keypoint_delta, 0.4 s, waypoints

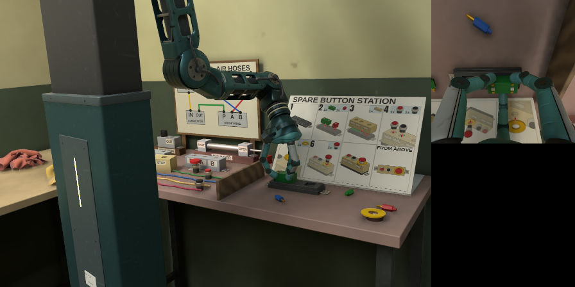R 167 324 1078, 2 100 4, -41 -3 91, 33, tips 0 -24 151, 20 12 151, -24 14 152. Base. Camera 366, -1 21 98, 100 6 0

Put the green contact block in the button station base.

R501504501494499514506500486t500502500i493500498m510495496 B500500500
